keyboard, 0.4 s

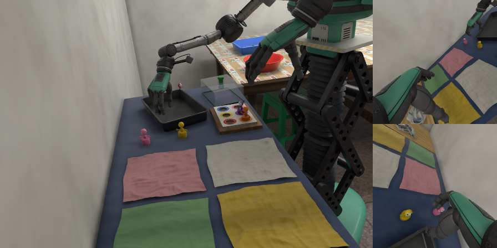R -137 482 1137, 1 100 0, -42 0 -91, 53, tips 15 13 124, 24 81 125, 6 81 125, -10 40 66, -21 39 59. L 186 258 733, 0 100 1, 100 0 -6, 96, tips 15 12 123, 21 -106 124, 4 -106 125, -13 -107 122, -28 -104 102. Base. Camera 608, -5 44 90, 99 11 0

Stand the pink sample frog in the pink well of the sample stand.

R> a22 s7 q1
